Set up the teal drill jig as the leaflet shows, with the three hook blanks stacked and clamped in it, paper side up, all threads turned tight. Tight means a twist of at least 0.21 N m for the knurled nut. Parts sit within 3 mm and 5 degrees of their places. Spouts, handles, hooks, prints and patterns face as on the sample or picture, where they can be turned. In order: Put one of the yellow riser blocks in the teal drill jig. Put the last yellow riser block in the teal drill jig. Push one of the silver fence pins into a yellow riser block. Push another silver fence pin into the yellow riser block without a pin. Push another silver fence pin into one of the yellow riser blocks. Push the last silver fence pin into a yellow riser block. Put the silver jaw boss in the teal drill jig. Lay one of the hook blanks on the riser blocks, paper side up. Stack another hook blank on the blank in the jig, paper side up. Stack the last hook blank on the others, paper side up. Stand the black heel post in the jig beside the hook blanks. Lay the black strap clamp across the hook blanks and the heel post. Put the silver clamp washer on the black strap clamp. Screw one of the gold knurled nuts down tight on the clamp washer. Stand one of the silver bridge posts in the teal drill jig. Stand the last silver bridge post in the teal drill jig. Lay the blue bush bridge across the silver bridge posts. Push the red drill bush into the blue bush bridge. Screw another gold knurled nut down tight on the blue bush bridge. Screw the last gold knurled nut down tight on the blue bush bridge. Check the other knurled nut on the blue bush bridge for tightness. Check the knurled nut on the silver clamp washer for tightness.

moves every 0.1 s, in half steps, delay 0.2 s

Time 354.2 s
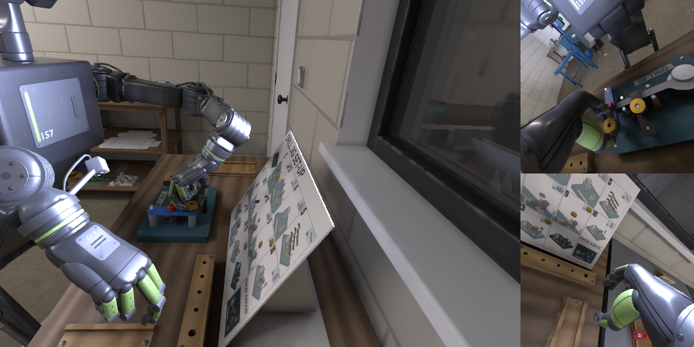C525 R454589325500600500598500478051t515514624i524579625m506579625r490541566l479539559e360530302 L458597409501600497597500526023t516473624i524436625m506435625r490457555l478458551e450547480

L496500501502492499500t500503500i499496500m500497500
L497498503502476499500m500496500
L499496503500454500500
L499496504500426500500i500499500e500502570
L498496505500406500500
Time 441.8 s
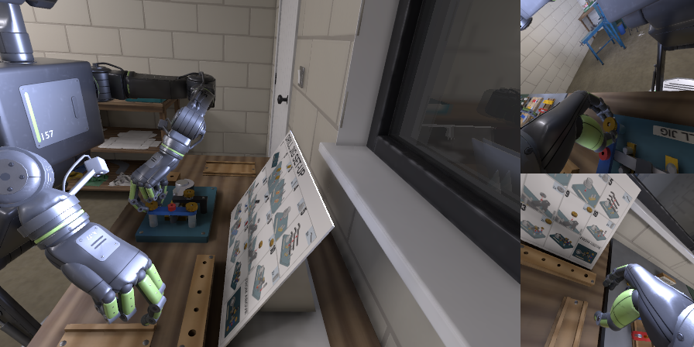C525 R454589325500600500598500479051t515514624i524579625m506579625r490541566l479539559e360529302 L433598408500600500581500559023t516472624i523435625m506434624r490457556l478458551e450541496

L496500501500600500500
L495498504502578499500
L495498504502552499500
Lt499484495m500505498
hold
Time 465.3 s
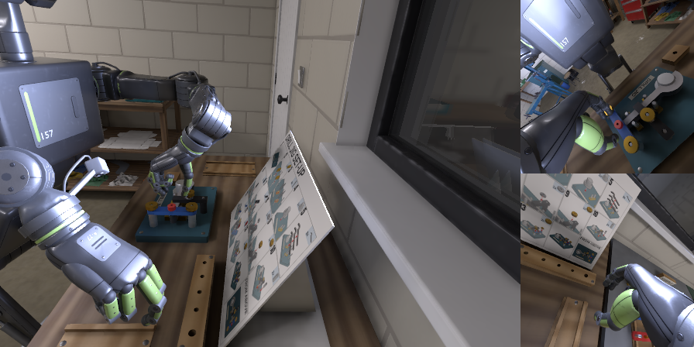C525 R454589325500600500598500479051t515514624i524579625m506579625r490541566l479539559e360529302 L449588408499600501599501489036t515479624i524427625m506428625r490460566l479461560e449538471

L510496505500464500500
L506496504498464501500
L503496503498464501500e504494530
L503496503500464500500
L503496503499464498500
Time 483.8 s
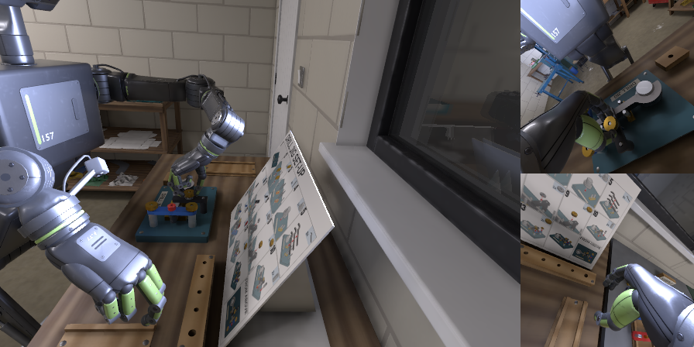C525 R455589325500600500598500479051t515514624i524579625m506579625r490541566l479539559e360529302 L453598425500600500600500504021t514470624i524433625m506435624r490460563l479461556e450543491

Lr500500497l500500498
L499498503500506500500
L497498503500518500500r500499497l500499498
L497498503500532500500
L497498503500546500500
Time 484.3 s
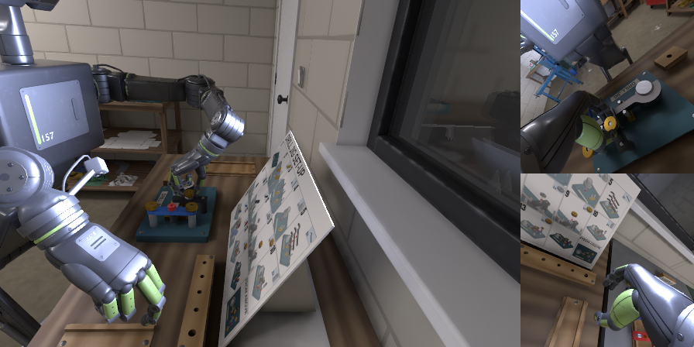C525 R454589325500600500598500479051t515514624i524579625m506579625r490541566l479539559e360530302 L453598425500600500600500500021t515470624i523433625m507435625r490460560l479460554e450543490

L496498501500552500500t502466485i498519494m499515494r500499498l500499498
L497498503500552500500e499488460
L498496505500548500500t496467485m499512494r500499499
L498496505500540500500e497480472
L498496505500528500500t491469486m500510495r500498499
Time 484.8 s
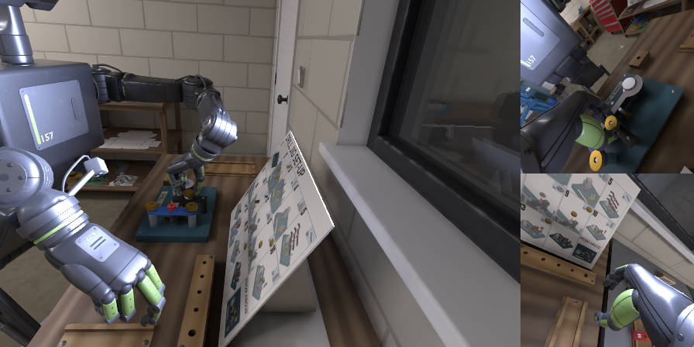C525 R454589325500600500598500479051t515514624i524579625m506579625r490541566l479539559e360529302 L453598424500600499590500456019t524470624i524433625m505439624r490458556l478458551e450541480

L498496505500514500500t490470488i497519494m501509496e498486488
Lt489471488
Lt488471488
Lt487471488m501508496
Lt495485495i499510497m501504498
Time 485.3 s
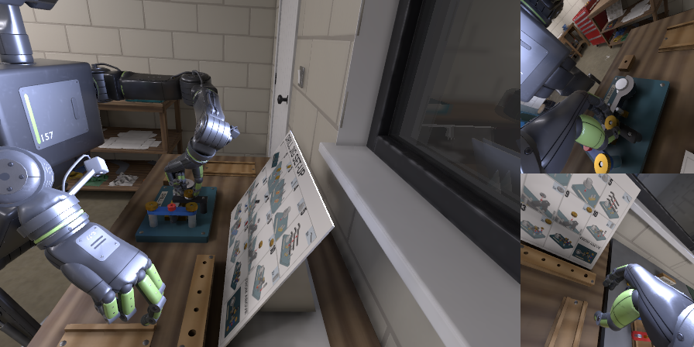C525 R454589325500600500598500479051t515514624i524579625m506579625r490541566l479539559e360529302 L452598424500600499584500445019t524470624i523432626m505439624r490457556l478458551e450538477

L498496505t501500500i501500500m500501500
Lt500502500i500498500m500498500
Lt499503500i500496500m500496500
Lt496510500i499490500m500488500r500501502l500501501
Lt492516500i500489500m501482500r500504504l501502505
Lt493512500i500494499m501486500r500501505l500501504
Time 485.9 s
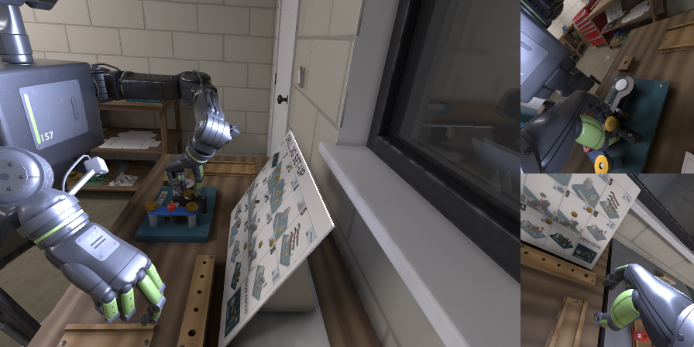C525 R454589325500600500598500479051t515514624i524579625m506579625r490541566l479539559e360529302 L452597425500600500583500445027t525474624i523429626m505435625r490457556l478458551e450538478

Lt495505500m501494500r500501503l501502504
Lt497500500m501500501r499499504l501501504
Ll501500504
Lr500499503
Li500500501r500500502
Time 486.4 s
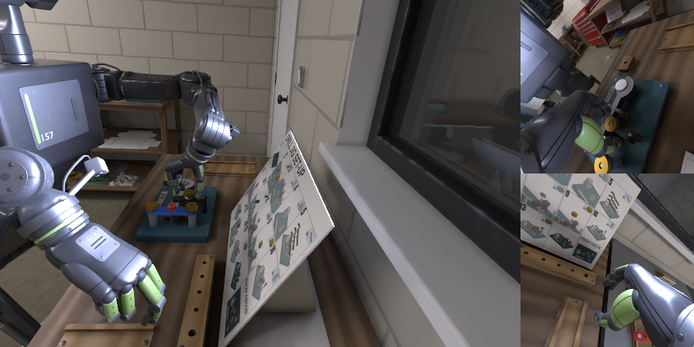C525 R454589325500600500598500479051t515514624i524579625m506579625r490541566l479539559e360529302 L452597425500600500583500445051t516486624i523421625m506420625r490459562l479461557e450538477

Ll500500501
Lr500501501
L499492503
L499484503r500501501
L498472511
L496462525e501476521
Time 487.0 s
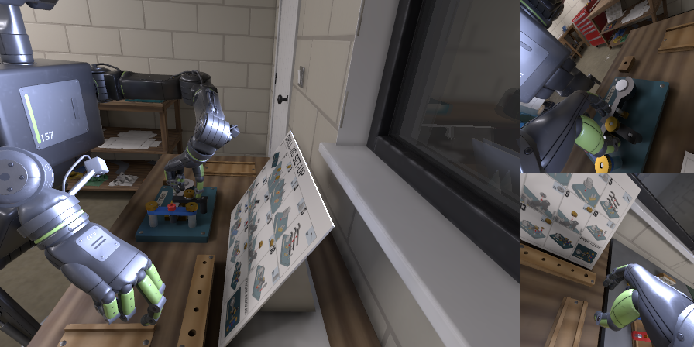C525 R454589325500600500598500479051t515514624i524579625m506579625r490541566l479539559e360529302 L452597425500600500583500445050t516486624i523421626m506420626r490459565l479461560e450538477

L494458551500498500500e498454545
L490460582500492500500e497454577
L484464596500484500500e492468600
L480464596500474500500e486480602
L479466581501466502500e480486596
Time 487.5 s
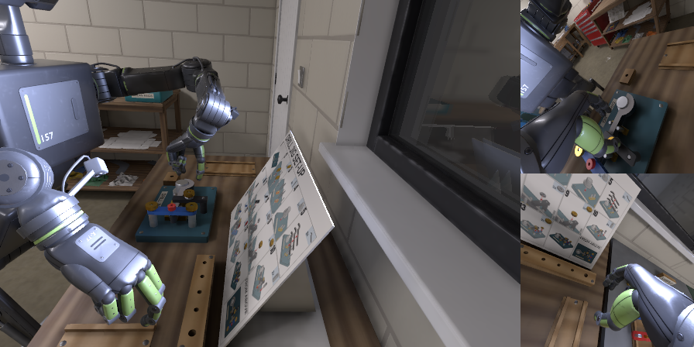C525 R454589325500600500598500479051t515514624i524579625m506579625r490541566l479539559e360529302 L451587437500600499585499448050t515486624i523421626m506421626r490460566l479461560e449530488

L478470560501464502500e478490579
L480474547501464502500e478488565
L479474543500462500500
L476474553500462500500
L473474570500464500500
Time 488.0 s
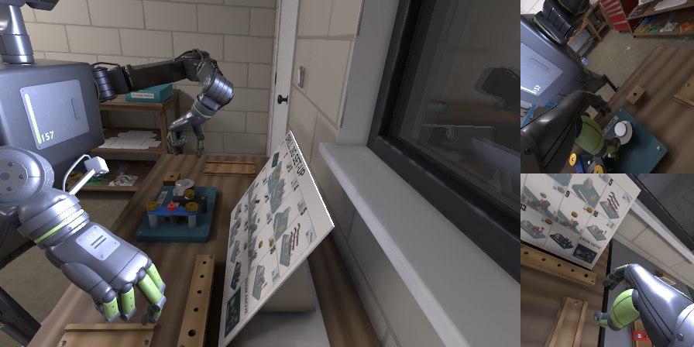C525 R454589325500600500598500479051t515514624i524579625m506579625r490541566l479539559e360529302 L446579455500600499597500477050t515486624i523421626m506421626r490460566l479461560e444525513

L473476581501472502500
L473480581501484502500
L480484566500492500500e457500555
L487490542
L494494519
